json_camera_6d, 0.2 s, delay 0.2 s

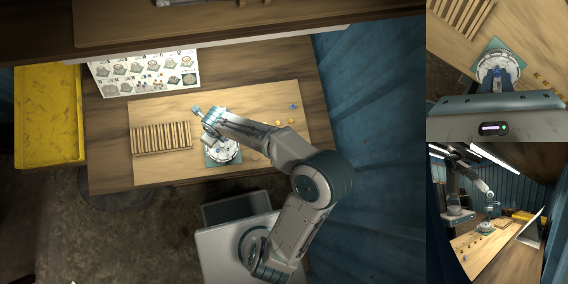R 8 -20 1013, -1 18 98, 60 -78 15, 15. Base. Camera 1128, 0 -19 -98
{"arm": {"position": [0.008, -0.020, 1.013], "rotation": [-0.797, -0.594, 0.107, 0.603, -0.783, 0.150], "gripper": 0.015}, "base": [0.000, 0.000, 0.000]}

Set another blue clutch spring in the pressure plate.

{"arm": {"position": [0.013, -0.014, 1.024], "rotation": [-0.797, -0.591, 0.119, 0.603, -0.783, 0.152], "gripper": 0.012}, "base": [0.000, 0.000, 0.000]}
